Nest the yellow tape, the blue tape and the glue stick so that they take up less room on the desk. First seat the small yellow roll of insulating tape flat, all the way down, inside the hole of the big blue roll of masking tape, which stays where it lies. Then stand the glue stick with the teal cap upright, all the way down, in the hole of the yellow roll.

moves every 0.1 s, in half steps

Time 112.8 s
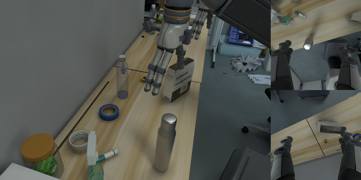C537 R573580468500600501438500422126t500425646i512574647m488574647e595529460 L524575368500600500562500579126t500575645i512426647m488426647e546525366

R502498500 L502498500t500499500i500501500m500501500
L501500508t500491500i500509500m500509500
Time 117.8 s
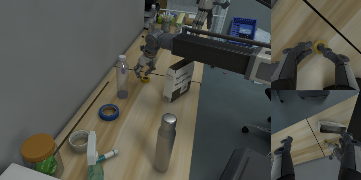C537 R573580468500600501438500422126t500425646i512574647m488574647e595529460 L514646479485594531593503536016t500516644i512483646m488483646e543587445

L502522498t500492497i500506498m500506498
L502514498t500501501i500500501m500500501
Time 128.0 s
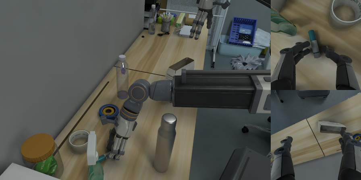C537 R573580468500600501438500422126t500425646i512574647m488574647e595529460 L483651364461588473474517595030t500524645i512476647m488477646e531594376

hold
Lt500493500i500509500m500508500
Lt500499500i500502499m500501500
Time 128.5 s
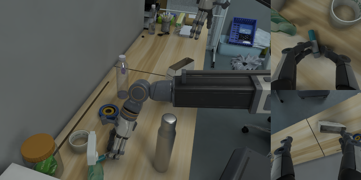C537 R573580468500600501438500422126t500425646i512574647m488574647e595529460 L483652364461588473474517595024t500521645i512480646m488480646e531594377

Li500507498m500507498
hold
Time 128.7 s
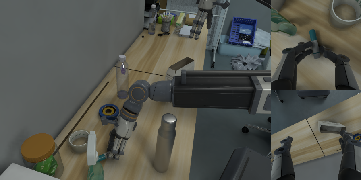C537 R573580468500600501438500422126t500425646i512574647m488574647e595529460 L483652364462588473474518595014t500515644i512484645m488484645e531594376

Lt500498500i500503500m500502500
hold
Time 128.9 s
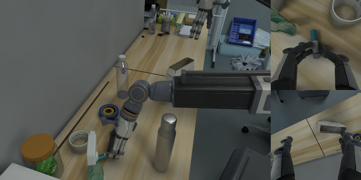C537 R573580468500600501438500422126t500425646i512574647m488574647e595529460 L483652364462588473474518595014t500515644i512484645m488484645e531594376

L504496503m500502500
L511496511t500497499i500503499m500503500
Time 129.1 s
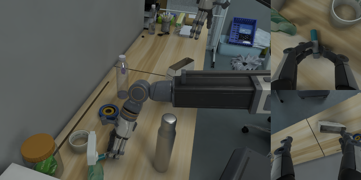C537 R573580468500600501438500422126t500425646i512574647m488574647e595529460 L483652364462588473474518595014t500515644i512484646m488484645e531594377

L524496527t500496499i500504499
L536496544m500503499
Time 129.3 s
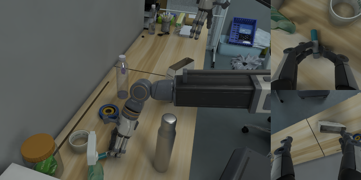C537 R573580468500600501438500422126t500425646i512574647m488574647e595529460 L485652366462588473474518595013t500515644i512485646m488485646e533594378

L546496557t500496499m500504499
L550496560t500495499i500504499
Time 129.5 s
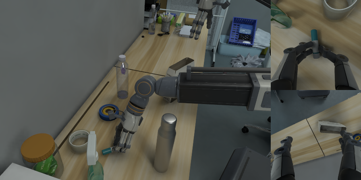C537 R573580468500600501438500422126t500425646i512574647m488574647e595529460 L489652372462588473474518595013t500515644i512485646m488485646e537594383

L553496564t500495498
L553498564m500505499
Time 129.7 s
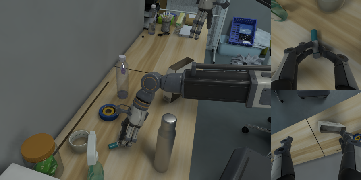C537 R573580468500600501438500422126t500425646i512574647m488574647e595529460 L494652378462588473474518595012t500515645i512486646m488485646e542594388

L550498560t500494498i500504499
L545498555500500498500m500506498
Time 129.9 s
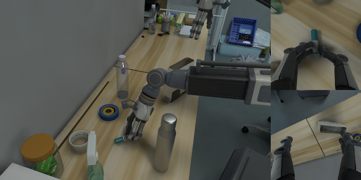C537 R573580468500600501438500422126t500425646i512574647m488574647e595529460 L499652384461588473474518595012t500514644i512486646m488485646e546594393

L536498544
L524498529i500504499
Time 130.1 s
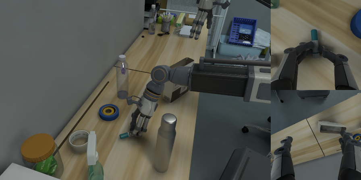C537 R573580468500600501438500422126t500425646i512574647m488574647e595529460 L503652389462588473474518595011t500514645i512486646m488485646e549594397

L514498514t500494498i500505499m500507498
L507498505
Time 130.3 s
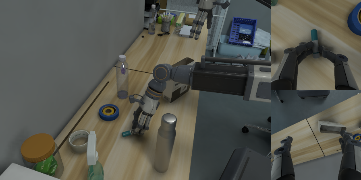C537 R573580468500600501438500422126t500425646i512574647m488574647e595529460 L505652391462588473474518595011t500514645i512486646m488485646e551594398

Lt500493498
hold
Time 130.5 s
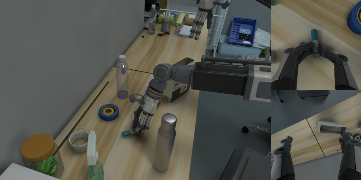C537 R573580468500600501438500422126t500425646i512574647m488574647e595529460 L505652391462588473474518595011t500514645i512487646m488485647e551594399

hold
Lt500497499i500502500m500503499
Lt500501500i500501500m500501500
Lt500502500i500499500m500499500
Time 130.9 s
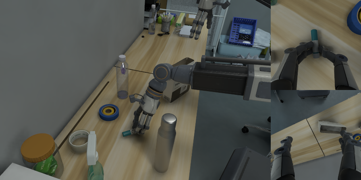C537 R573580468500600501438500422126t500425646i512574647m488574647e595529460 L505652391462588473474518595012t500515645i512486646m488485647e551594399

Lt500503500i500497500m500497500
Lt500504500i500495500m500496500
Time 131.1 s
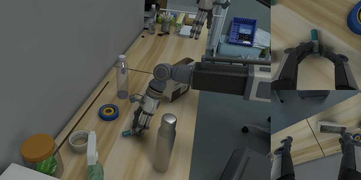C537 R573580468500600501438500422126t500425646i512574647m488574647e595529460 L505652391462588473474518595014t500516645i512486646m488484647e551594399

Lt500507500i500491500m500493500
Lt500508500i500492500m500494500
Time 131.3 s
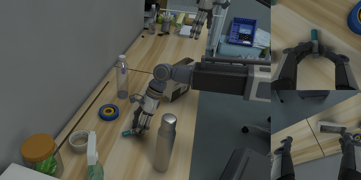C537 R573580468500600501438500422126t500425646i512574647m488574647e595529460 L505652391462589473474518595020t500518645i512482646m488481647e551594399

Lt500509501
Lt500508501
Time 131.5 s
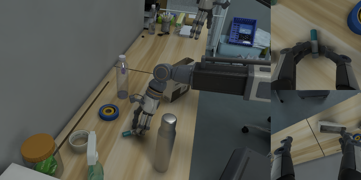C537 R573580468500600501438500422126t500425646i512574647m488574647e595529460 L505652391462589473474518595028t500522644i512477646m488477647e551594399

Lt500507501
L500498500t500507501
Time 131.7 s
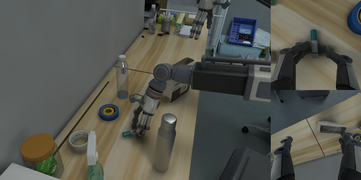C537 R573580468500600501438500422126t500425646i512574647m488574647e595529460 L505652391462589473474518595031t500524645i512476646m488477647e551594398

L500494500
L502482500
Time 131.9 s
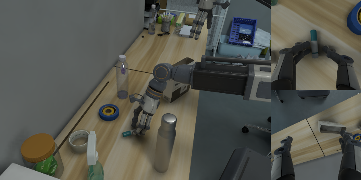C537 R573580468500600501438500422126t500425646i512574647m488574647e595529460 L505651391462589473474518595035t500528645i512476646m488477647e551593398

L502464500t500503501
L498450498507494493500t500498500
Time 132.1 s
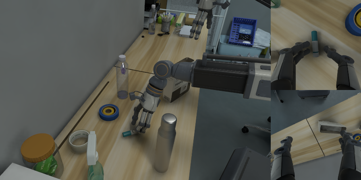C537 R573580468500600501438500422126t500425646i512574647m488574647e595529460 L505647391462589473474518595036t500530646i512476646m488477647e551591398

L491448495521482479500t500496500
L485452490532472466500t500496500
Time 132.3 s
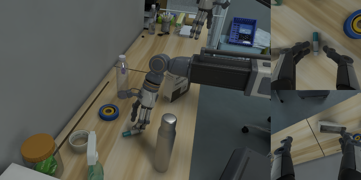C537 R573580468500600501438500422126t500425646i512574647m488574647e595529460 L504643391472594479468512594034t500527646i512476646m488477647e547585397

L482458486535468461500t500497500
L480466484534468463500
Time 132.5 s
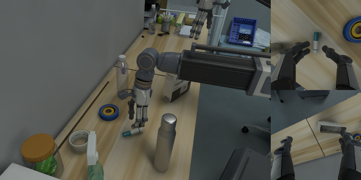C537 R573580468500600501438500422126t500425646i512574647m488574647e595529460 L503640390484598486461507592032t500526646i512476646m488477647e537579392

L478472483530472468500
L478480485523480475500
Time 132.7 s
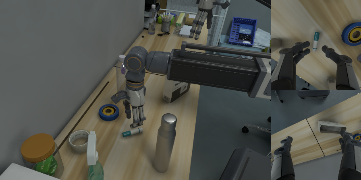C537 R573580468500600501438500422126t500425646i512574647m488574647e595529460 L501637388496600495452502588032t500525646i512476646m488477647e528576386

L482488488514488484500
L491494493507494493500
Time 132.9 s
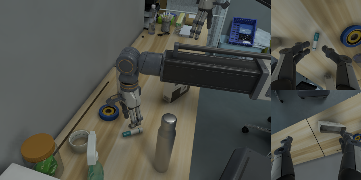C537 R573580468500600501438500422126t500425646i512574647m488574647e595529460 L498636387504600502448500585032t500525646i512476646m488477647e522575382

L495496495504496497500
hold
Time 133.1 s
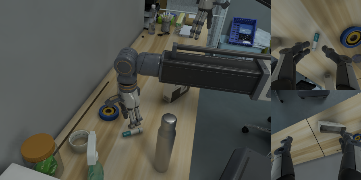C537 R573580468500600501438500422126t500425646i512574647m488574647e595529460 L498636387504600503447500585032t500525646i512476646m488477647e521575381

hold
hold
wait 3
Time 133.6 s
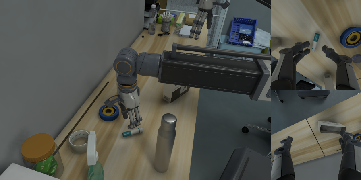C537 R573580468500600501438500422126t500425646i512574647m488574647e595529460 L498636387504600503447500585032t500525646i512476646m488477647e520575381

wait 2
L502498502
hold
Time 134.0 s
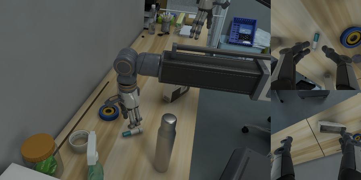C537 R573580468500600501438500422126t500425646i512574647m488574647e595529460 L498636387504600503447500585032t500525646i512476646m488477647e520575381

hold
hold
L500506500502504498500
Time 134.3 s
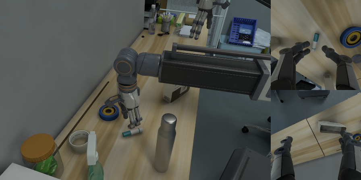C537 R573580468500600501438500422126t500425646i512574647m488574647e595529460 L498636387504600503447500585032t500525646i512476646m488477647e520575381

L498520498501510496500
L498540498503520494500
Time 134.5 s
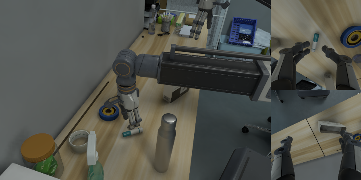C537 R573580468500600501438500422126t500425646i512574647m488574647e595529460 L498638387506600503449500586032t500525646i512476646m488477647e519577381

L498552500505528491500
L500552500505522491500
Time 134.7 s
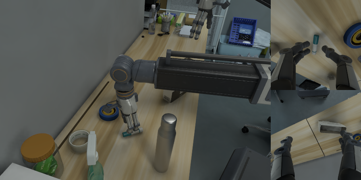C537 R573580468500600501438500422126t500425646i512574647m488574647e595529460 L498644387509600504458500591032t500525646i512476646m488477647e517582380

L502546500503512496500
L502532500
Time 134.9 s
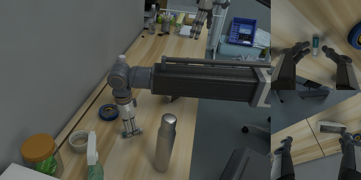C537 R573580468500600501438500422126t500425646i512574647m488574647e595529460 L498649387512599505462500593032t500525646i512476646m488477647e515586380

L502520500
L500510500500500500500
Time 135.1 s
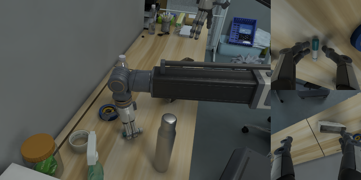C537 R573580468500600501438500422126t500425646i512574647m488574647e595529460 L497651387511599505463499593032t500525646i512476646m488477647e515588380

L502504500
L502500500
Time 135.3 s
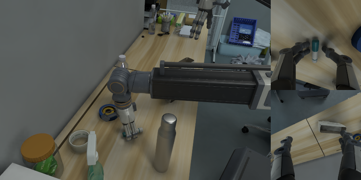C537 R573580468500600501438500422126t500425646i512574647m488574647e595529460 L497652387512599505463500593032t500525646i512476646m488477647e515589380

hold
hold
Lt500495500i500504501m500506500
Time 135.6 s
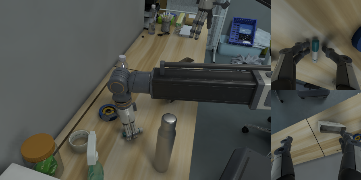C537 R573580468500600501438500422126t500425646i512574647m488574647e595529460 L497652387512599505463500593031t500525646i512476646m488477647e515589380

hold
Lt500495500m500506500
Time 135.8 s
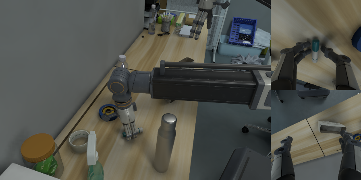C537 R573580468500600501438500422126t500425646i512574647m488574647e595529460 L498652387512599505463500593024t500521646i512478647m488481647e515589380

Lt500495500i500506500m500506500
Lt500495500i500506500m500506500
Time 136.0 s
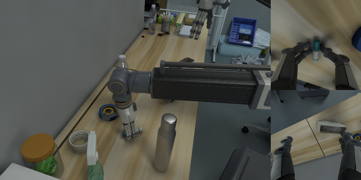C537 R573580468500600501438500422126t500425646i512574647m488574647e595529460 L498652387512599505463500593019t500518646i512480647m488484647e515589380

Lt500495500i500506500m500506500
Lt500499500i500506500m500501500
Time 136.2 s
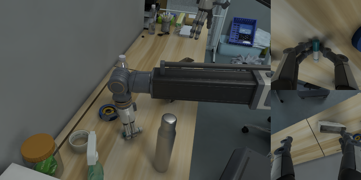C537 R573580468500600501438500422126t500425646i512574647m488574647e595529460 L498652387512599505463500593016t500517646i512483647m488486648e515589380

Li500506499
Lt500495498i500503498m500505498
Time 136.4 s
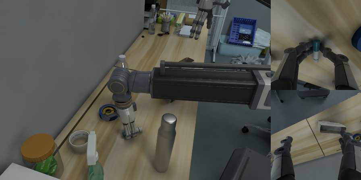C537 R573580468500600501438500422126t500425646i512574647m488574647e595529460 L498652387512599505463500593016t500518646i512485647m488486647e515589380

Lt500488495i500506497m500510496
Lt500482493i500510496m500514495
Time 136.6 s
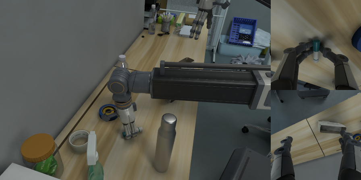C537 R573580468500600501438500422126t500425646i512574647m488574647e595529460 L498652387512599505463500593014t500517646i512485646m488486647e515589380

Lt500481492i500512495m500515494
L502496500i500513495
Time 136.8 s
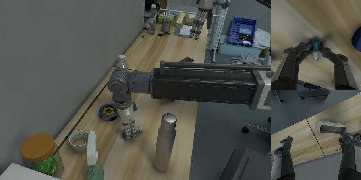C537 R573580468500600501438500422126t500425646i512574647m488574647e595529460 L498652387512599505463500593013t500515645i512485646m488486647e515589380

L502490500
L500476500500502502500
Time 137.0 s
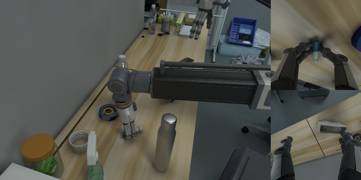C537 R573580468500600501438500422126t500425646i512574647m488574647e595529460 L498651387512599505463500593012t500515645i512485646m488486647e515589380

L500458500501504506500
L497448506506510515500
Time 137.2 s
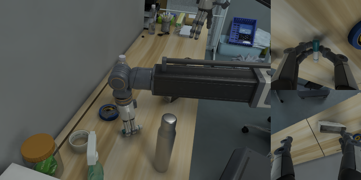C537 R573580468500600501438500422126t500425646i512574647m488574647e595529460 L497649387510599505464499593012t500515645i512485646m488486647e516586380

L492448515512522531500
L487458524518532544500
